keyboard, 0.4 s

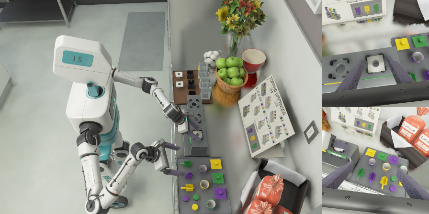R 53 1138 542, 70 69 15, 21 0 -98, 128. L 158 1229 755, 57 82 0, 0 0 -100, 70. Base. Camera 2283, -3 79 61, 100 4 0

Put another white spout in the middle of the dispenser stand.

L> a14 r17 w36
